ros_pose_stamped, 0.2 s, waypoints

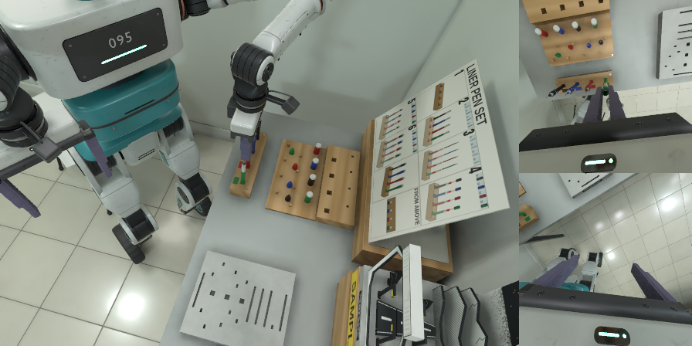R 297 -224 261, 0 0 -100, 0 -100 0, 128. L 390 138 179, 0 0 -100, 58 -82 0, 14. Base. Camera 747 -195 817, -38 41 -83, 66 75 7
right_pose: {position: {x: 0.2974, y: -0.2245, z: 0.2614}, orientation: {x: -1.000, y: 0.000, z: 0.000, w: 0.000}}
right_gripper: {position: 0.1280}
left_pose: {position: {x: 0.3901, y: 0.1381, z: 0.1788}, orientation: {x: -0.953, y: -0.303, z: -0.001, w: 0.001}}
left_gripper: {position: 0.0144}
base: {forward: 0.0000, left: 0.0000, turn_left: 0.000}

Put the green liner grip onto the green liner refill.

left_pose: {position: {x: 0.3867, y: 0.1361, z: 0.1688}, orientation: {x: -0.953, y: -0.302, z: -0.002, w: 0.000}}
left_gripper: {position: 0.0004}
